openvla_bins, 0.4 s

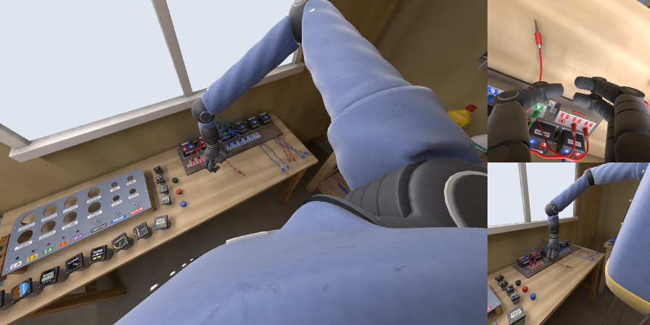R -139 12 899, 2 55 84, -66 64 -40, 16, tips 0 -20 159, 15 18 160, -15 19 160. Base. Head -24 57. Camera 866, 0 -55 -84

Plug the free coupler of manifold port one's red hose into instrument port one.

191 130 141 99 106 50 26 128 128 128 128 128 128 128 128 128 128 128 128 128 128
